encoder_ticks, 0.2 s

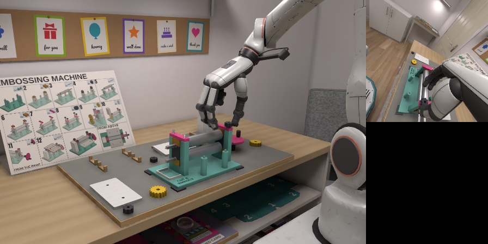R joints 25 4 112 14 89 -138, 491 -50 158, 1 3 -100, 31 95 3, 55, tips 15 23 177, 33 99 178, 9 99 177, -14 57 94, -30 55 84. Torso joints 476. Base. Camera -160 634 415, 75 -61 -27, -63 -78 2
2332,2092,3318,2206,3058,482,55,15,23,177,33,99,178,9,99,177,-14,57,94,-30,55,84,476,0,0,2048

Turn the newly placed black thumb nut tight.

2315,2083,3329,2215,3046,501,42,26,30,177,33,99,178,9,99,177,-14,57,93,-30,55,84,476,0,0,2048
